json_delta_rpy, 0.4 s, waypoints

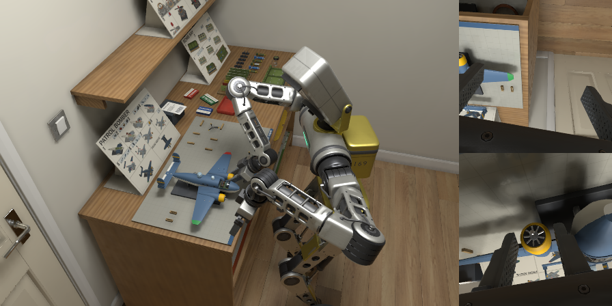R 376 -95 69, 66 -24 -71, 34 94 0, 41. L 359 281 271, 29 -17 -94, 50 86 0, 110. Base. Camera 400 1031 1228, -1 -74 -67, -100 4 -3

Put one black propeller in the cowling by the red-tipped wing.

{"right": {"position": {"x": -11.9, "y": 5.2, "z": 1.1}, "rotation": {"roll": 0.0, "pitch": -0.1, "yaw": -0.1}}, "left": {"position": {"x": -0.4, "y": 0.4, "z": -0.1}, "rotation": {"roll": 0.1, "pitch": 0.1, "yaw": 0.0}}, "base": {"forward": -0.1, "left": 0.0, "turn_left": 0.0}}
